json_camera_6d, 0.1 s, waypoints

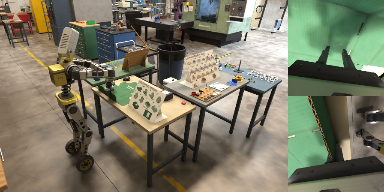R -392 3 2278, -4 85 53, -76 32 -56, 3. L -384 -80 2418, 4 86 50, -64 -36 68, 40. Base. Camera 1120, 0 -88 -48
{"right": {"position": [-0.392, 0.003, 2.278], "rotation": [0.646, 0.428, -0.632, -0.763, 0.316, -0.564], "gripper": 0.003}, "left": {"position": [-0.384, -0.080, 2.418], "rotation": [-0.768, 0.352, -0.535, -0.639, -0.364, 0.678], "gripper": 0.040}, "base": [0.000, 0.000, 0.000]}

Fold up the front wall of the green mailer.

{"right": {"position": [-0.393, 0.003, 2.279], "rotation": [0.633, 0.433, -0.642, -0.773, 0.307, -0.556], "gripper": 0.000}, "left": {"position": [-0.410, -0.119, 2.387], "rotation": [-0.771, 0.354, -0.529, -0.635, -0.369, 0.678], "gripper": 0.012}, "base": [0.000, 0.000, 0.001]}
